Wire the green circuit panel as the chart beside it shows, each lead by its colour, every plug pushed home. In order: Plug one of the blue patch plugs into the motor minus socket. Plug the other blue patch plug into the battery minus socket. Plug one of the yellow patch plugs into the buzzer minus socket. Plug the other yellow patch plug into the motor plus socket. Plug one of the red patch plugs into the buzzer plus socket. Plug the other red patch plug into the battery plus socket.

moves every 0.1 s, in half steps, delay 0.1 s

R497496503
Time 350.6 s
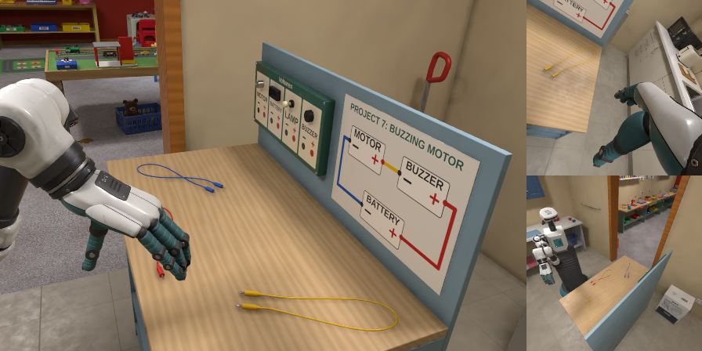C527 R463592364500600500599500511096t515488623i521606624m504606625r487607622l472604602e393606367

Rm500498500
Ri498500500m500481499r500489501l500498501
R498498501i496500500m500456485r500458494l502476507
Ri495500500m502444462r502436467l506446496
Rm502457456r503448447l507438468
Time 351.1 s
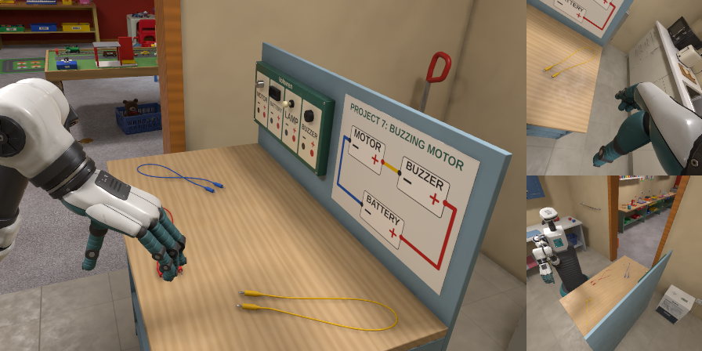C527 R463592364500600500599500511081t515488623i518606624m504562610r488564615l474579609e393606367

Ri498500500m502481468r502475456l504461454
Rl502488462
Rm500499494
Rm500500495r500501495l501500494
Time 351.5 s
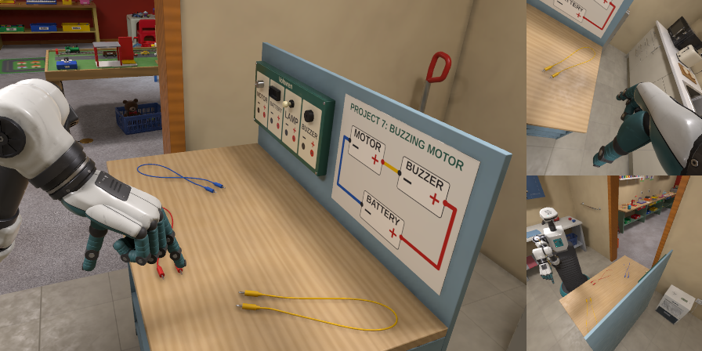C527 R463592364500600500599500511071t515488623i516605624m506543578r490539571l479539562e393606367

R497492503l500500498
R496480501e499484498
R496466501e495468498
R496450501499500498500e492452496
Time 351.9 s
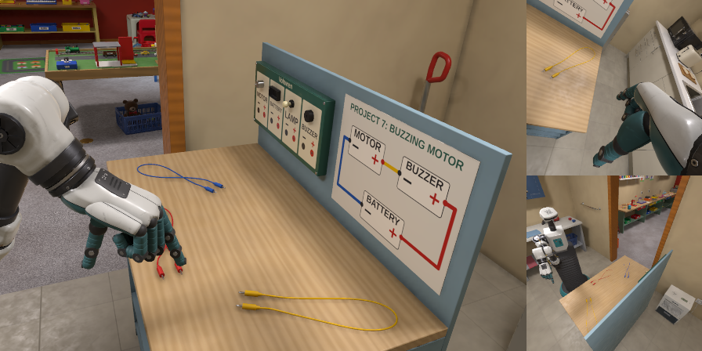C527 R463589364500600500599500511072t515488623i516605624m506544574r490540567l478539560e393603367

R494444502e492446496
R497436503e498438494
R499444503e496444495
R501446502e496446495
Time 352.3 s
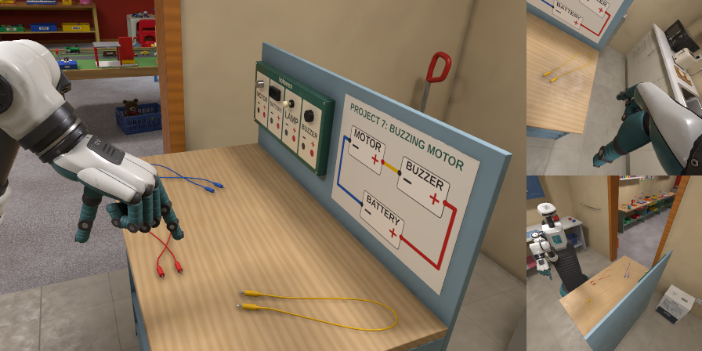C527 R462578364500600500599500511072t515488623i516605624m506544574r490540567l478539560e392591366

R498454501e494454496
R496456501e494454496
R497454503e494454496
R497454503e495452498
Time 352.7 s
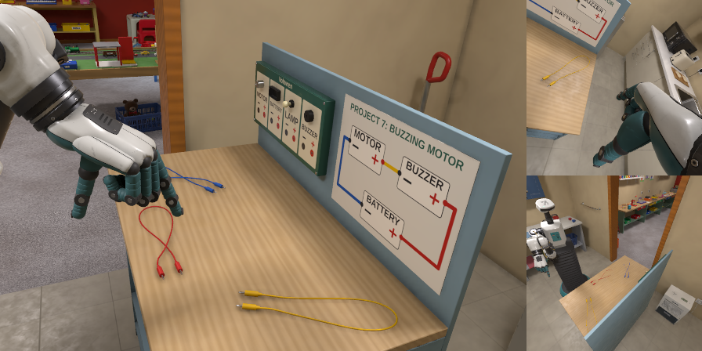C527 R462569364500600500599500511072t515488623i516605624m506544574r490540567l478539560e391582365

R499454503e495452498
R499454503e494452496
R499448503e497448497
R497452503e497452497
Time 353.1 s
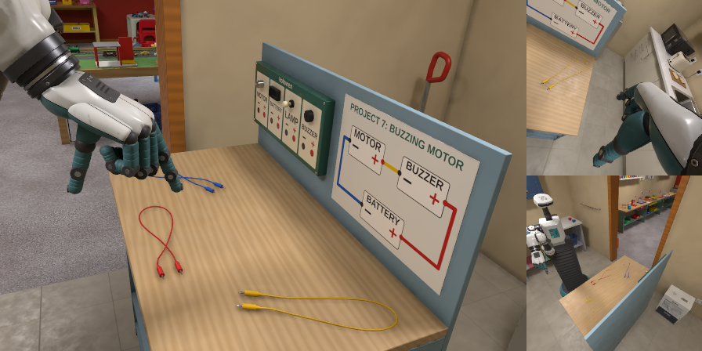C527 R463560364500600500599500511072t515488623i516605624m506544574r490540567l478539560e390573365

R497456503e497454497
R499458503e497456497
R499466503e495462498
R499478503e495476498
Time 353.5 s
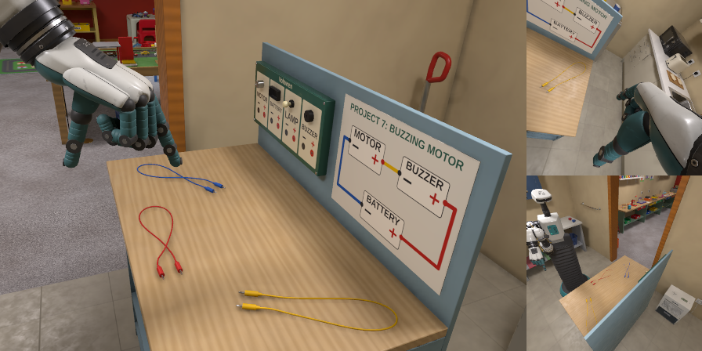C527 R463553364500600500599500511072t515488623i516605624m506544574r490540567l478539560e389565365

hold
hold
R496498501
R496494501500500500500
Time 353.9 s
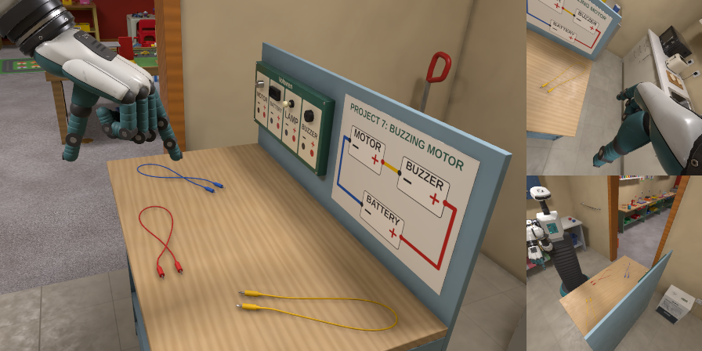C527 R463552364500600500599500511072t515488623i516605624m506544574r490540567l478539560e389564365

hold
hold
B501502501
B503507504
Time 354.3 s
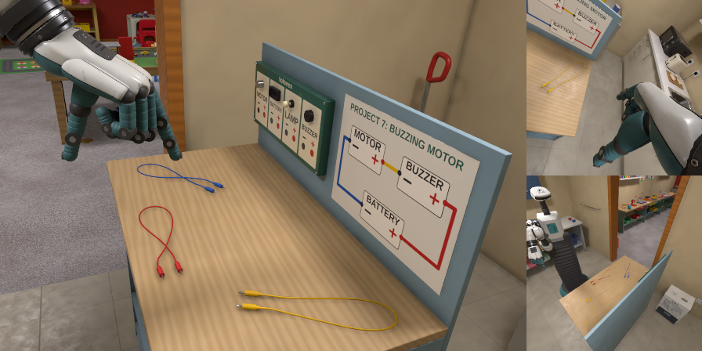C527 R463552364500600500599500511072t515488623i516605624m506544574r490540567l478539560e389563365

B505513507
B508520510
B510525513
B512530516
